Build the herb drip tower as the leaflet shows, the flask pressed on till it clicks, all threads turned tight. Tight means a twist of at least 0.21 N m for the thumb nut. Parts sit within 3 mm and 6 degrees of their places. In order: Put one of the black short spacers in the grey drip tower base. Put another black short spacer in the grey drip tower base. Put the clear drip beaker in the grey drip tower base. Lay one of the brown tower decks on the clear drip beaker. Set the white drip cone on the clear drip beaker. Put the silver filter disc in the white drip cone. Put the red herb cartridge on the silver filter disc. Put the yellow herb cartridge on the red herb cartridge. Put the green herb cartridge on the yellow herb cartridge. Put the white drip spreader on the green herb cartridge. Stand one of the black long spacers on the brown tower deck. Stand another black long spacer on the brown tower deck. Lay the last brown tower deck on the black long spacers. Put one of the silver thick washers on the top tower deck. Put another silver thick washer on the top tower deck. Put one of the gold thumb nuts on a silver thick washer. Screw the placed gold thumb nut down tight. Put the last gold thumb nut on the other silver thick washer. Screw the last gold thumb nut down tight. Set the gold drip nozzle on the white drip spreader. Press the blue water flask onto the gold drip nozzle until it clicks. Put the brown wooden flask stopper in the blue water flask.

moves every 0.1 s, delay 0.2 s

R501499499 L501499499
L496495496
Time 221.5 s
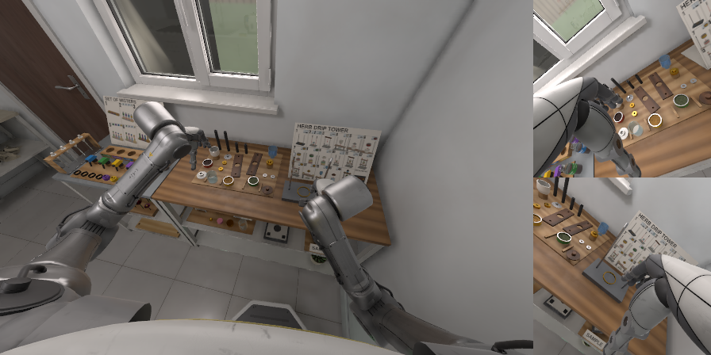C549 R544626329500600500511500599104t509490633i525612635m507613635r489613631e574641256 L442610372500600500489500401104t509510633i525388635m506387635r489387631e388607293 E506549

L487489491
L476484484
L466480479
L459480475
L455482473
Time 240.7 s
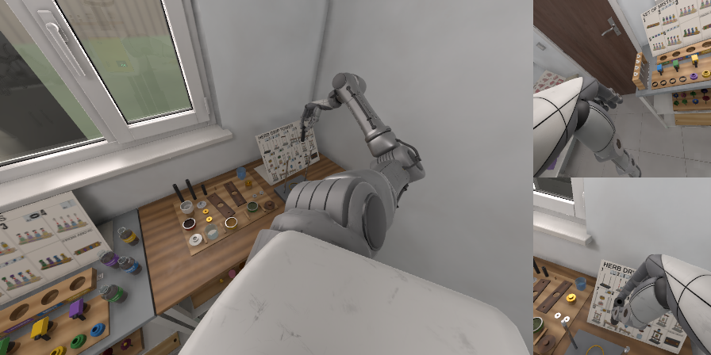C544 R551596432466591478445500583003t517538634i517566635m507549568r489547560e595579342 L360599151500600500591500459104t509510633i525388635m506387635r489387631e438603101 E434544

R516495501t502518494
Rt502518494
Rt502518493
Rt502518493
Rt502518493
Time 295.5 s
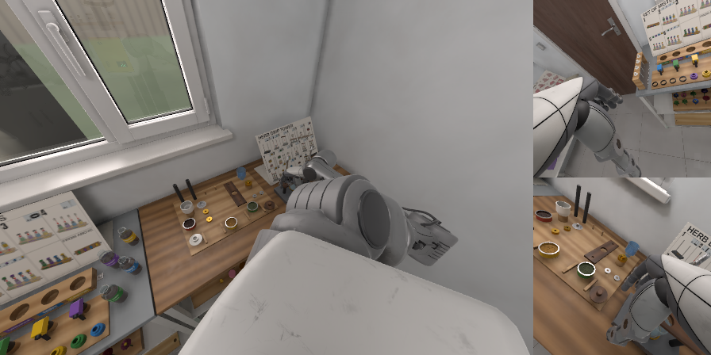C544 R519651384492599489426502568045t512508634i517592636m507547580r489544571e600607305 L360599151500600500591500459104t509510633i525388635m506387635r489387631e438603101 E434544

R444503497502493500500
R444502497502494500500
R444502497502494500500e463521526
R444502497502494500500e461520526
R444503496502493499500e460517526
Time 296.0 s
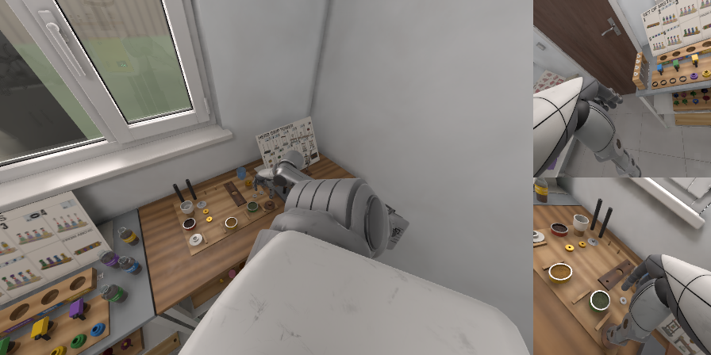C544 R490653382494599491419500559045t512509634i517593636m507547580r489544571e584617319 L360599151500600500591500459104t509510633i525388635m506387635r489387631e438603101 E434544

R444503496502493499500e458515525
R444502497502494500500
R445502497502494500500
R445502496502494500500
R444502496502494500500
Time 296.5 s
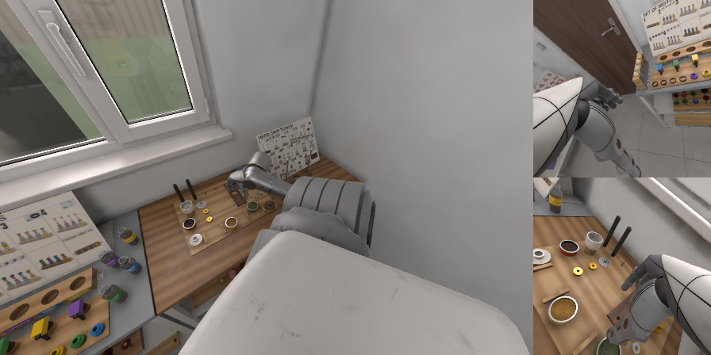C544 R464655381497600494413501550045t512509634i517593636m507547580r489544571e563625332 L360599151500600500591500459104t509510633i525388635m506387635r489387631e439603101 E434544

R444502497502494500500
R444502497502494500500
R445502497502494500500
R445503496502494500500
R445504496502494500500
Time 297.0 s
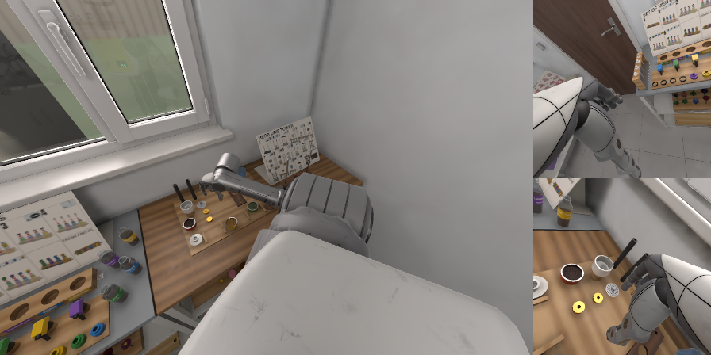C544 R432657380499600497408501539045t512509634i517593636m507547580r489544571e538627341 L360599151500600500591500459104t509510633i525388635m506387635r489387631e439603101 E434544

R447504497502494500500
R452504497502494501500
R464506497502495501500
R476507498502496501500
R489504500
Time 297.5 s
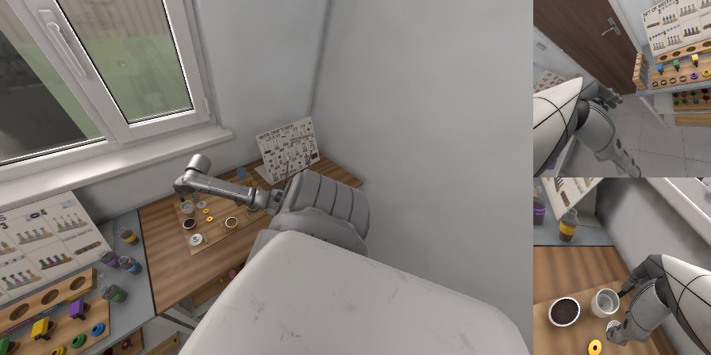C544 R410659378500600499405501531045t512509634i517593636m507547580r489544571e515626344 L360599151500600500591500459104t509510633i525388635m506387635r489387631e440603101 E434544

R497501500500499501500
hold
hold
hold
hold
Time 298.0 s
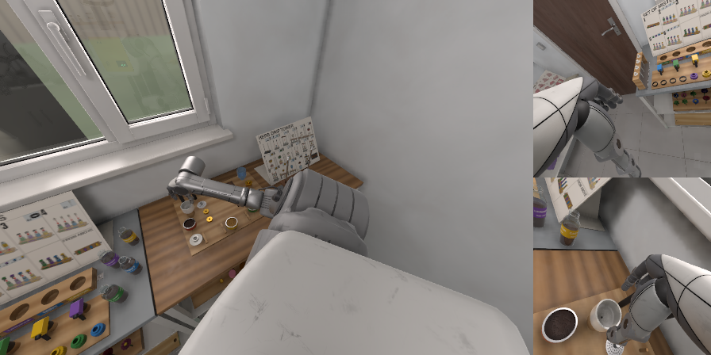C544 R406661378500600500404500529045t512509634i517593636m507547580r489544571e512626345 L360599151500600500591500459104t509510633i525388635m506387635r489387631e440603101 E434544

R502499500
hold
R502499501
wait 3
R501509500
R501518500
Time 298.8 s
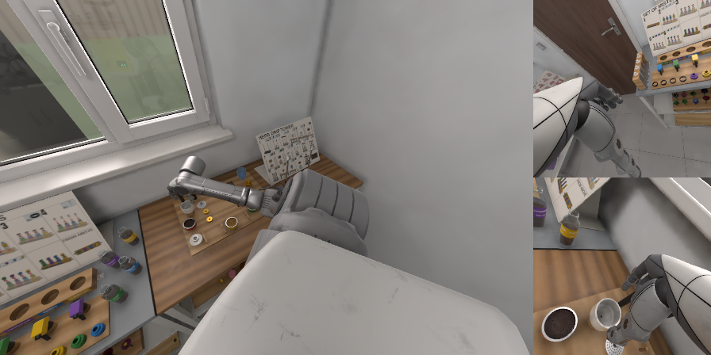C544 R407660378500600500404500529045t512509634i517593636m507547580r489544571e513626345 L360599151500600500591500459104t509510633i525388635m506387635r489387631e440603101 E434544

R501522500
R501520500
R501517500
R501515500t500499500i500499500
R501509500t500502500i499496500
